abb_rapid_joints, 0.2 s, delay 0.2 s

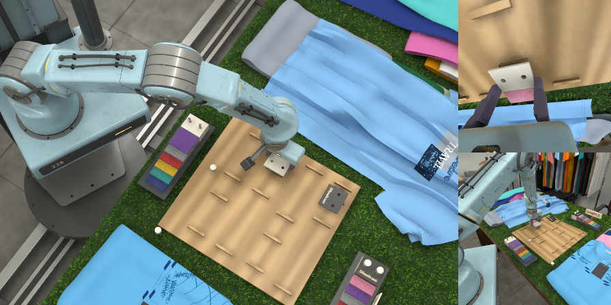R joints -37 55 19 93 -38 42 -57, 423 426 805, 0 0 -100, -90 -44 0, 57. Torso joints 520. Base. Camera 849 3 2179, -32 22 -92, 52 85 2
MoveAbsJ [-37.4,54.6,18.9,93.4,-37.6,42.2,-56.6], vmax, fine, tool0;
g_MoveTo 56.8;
Set_torso [520.5];
Set_base [0.0,0.0,0.0];

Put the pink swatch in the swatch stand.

MoveAbsJ [-38.8,44.9,15.7,99.8,-29.6,43.5,-38.7], vmax, fine, tool0;
g_MoveTo 47.1;
